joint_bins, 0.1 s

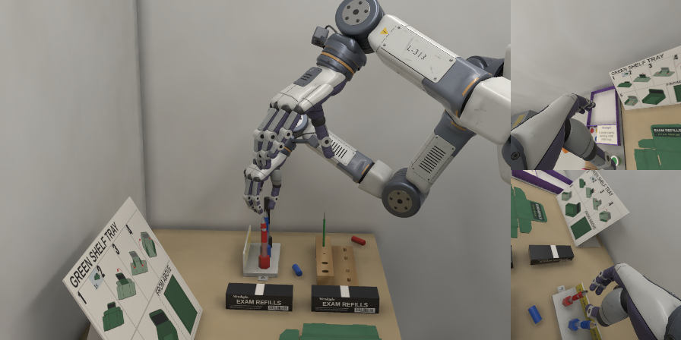R joints 9 28 47 95 44 -98 -47, 424 -570 168, -1 -1 -100, 98 21 -1, 25, tips 15 27 124, 24 67 125, 7 67 126, -10 41 66, -21 39 60. L joints 91 12 -66 83 53 -98 61, 624 -9 452, 0 0 -100, -100 0 0, 96, tips 15 12 123, 21 -106 124, 4 -106 125, -13 -107 122, -28 -104 102. Torso joints 851. Base. Camera 1090 915 718, -38 -88 -27, -92 40 0

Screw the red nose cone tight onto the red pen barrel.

126 142 115 113 152 126 104 65 128 128 128 128 128 128 128 128 128 128 128 128 128 128 128 128 128 128 128 128 128 128 255 128 128 128 128 128 128 128 128 128 128 128 128 128 128 128 128 128 128 128
